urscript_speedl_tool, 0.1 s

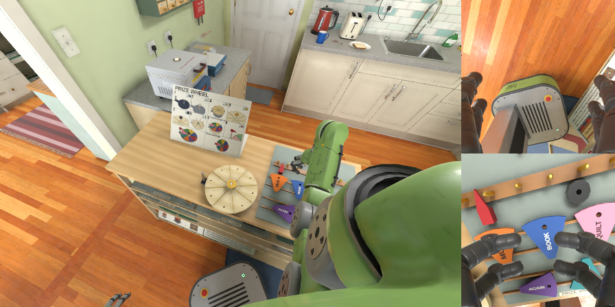R 337 659 411, -1 100 0, 84 1 -54, 33, tips 18 -25 131, 18 25 130, -18 25 131, -18 -25 130. L -414 930 -84, 0 100 0, -4 0 100, 126, tips 18 74 147, 18 -74 147, -18 -74 147, -18 74 147. Base. Head -20 52. Camera 1614, 2 79 62, 100 -2 0

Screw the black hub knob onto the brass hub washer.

speedl(in_tool([0.116, 0.182, 0.045, -0.04, 0.02, -0.54]), a=5) # right
rq_move(187) # right
set_thumb([0.000, 0.000, 0.000]) # right
set_index([0.000, 0.000, 0.000]) # right
set_middle([0.000, 0.000, 0.000]) # right
set_ring([0.000, 0.000, 0.000]) # right
speedl(in_tool([0.000, 0.000, 0.000, 0.00, 0.00, 0.00]), a=5) # left
rq_move(0) # left
set_thumb([0.000, 0.000, 0.000]) # left
set_index([0.000, 0.000, 0.000]) # left
set_middle([0.000, 0.000, 0.000]) # left
set_ring([0.000, 0.000, 0.000]) # left
set_base([0.000, 0.000, 0.00])
set_head([0.00, 0.00])
